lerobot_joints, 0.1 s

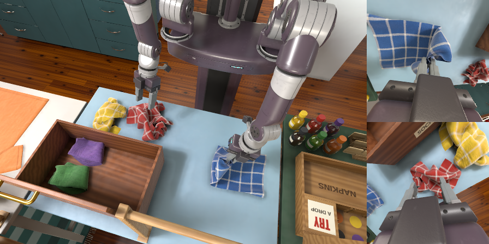R joints 13 16 37 136 0 -29 13, 317 -246 957, 33 -8 -94, -42 -91 -8, 60. L joints -2 38 30 94 36 22 -32, 441 128 912, 1 -22 -98, 0 -98 22, 10. Torso joints 796. Base. Camera 810 39 1657, -53 -14 -84, -27 96 1
{"right_j1.pos": 12.6, "right_j2.pos": 16.3, "right_j3.pos": 36.6, "right_j4.pos": 135.8, "right_j5.pos": 0.0, "right_j6.pos": -28.8, "right_j7.pos": 12.8, "right_grip.pos": 64, "left_j1.pos": -1.6, "left_j2.pos": 37.5, "left_j3.pos": 29.6, "left_j4.pos": 93.8, "left_j5.pos": 36.2, "left_j6.pos": 22.1, "left_j7.pos": -32.2, "left_grip.pos": 10, "t1.pos": 796.1, "forward.pos": 0.0, "left.pos": 0.0, "turn_left.pos": 0.0}

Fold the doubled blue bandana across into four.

{"right_j1.pos": 12.6, "right_j2.pos": 16.3, "right_j3.pos": 36.6, "right_j4.pos": 135.8, "right_j5.pos": 0.2, "right_j6.pos": -28.7, "right_j7.pos": 12.7, "right_grip.pos": 64, "left_j1.pos": 3.0, "left_j2.pos": 38.2, "left_j3.pos": 32.0, "left_j4.pos": 91.2, "left_j5.pos": 39.9, "left_j6.pos": 23.9, "left_j7.pos": -40.2, "left_grip.pos": 6, "t1.pos": 796.1, "forward.pos": 0.0, "left.pos": 0.1, "turn_left.pos": 0.0}
